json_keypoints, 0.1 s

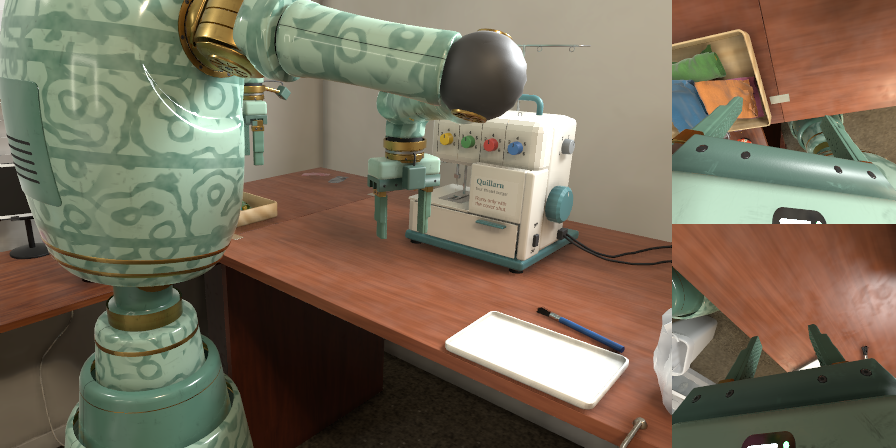R 332 -301 124, 1 -1 -100, 92 -38 1, 66. L 338 146 186, -1 0 -100, -35 -94 0, 110. Base. Camera -355 -870 416, 65 69 -31, 73 -68 0
{"right": {"points": [331.1, -300.0, 244.0, 292.4, -285.1, 123.5, 371.7, -317.8, 124.5]}, "left": {"points": [338.9, 145.8, 305.7, 315.2, 85.6, 185.6, 360.9, 206.8, 185.7]}, "base": [0.0, 0.0, 0.000]}

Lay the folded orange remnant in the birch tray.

{"right": {"points": [331.2, -300.3, 243.8, 292.4, -285.3, 123.4, 371.8, -318.0, 124.3]}, "left": {"points": [339.2, 114.3, 309.3, 310.2, 56.4, 189.2, 366.3, 173.2, 189.3]}}
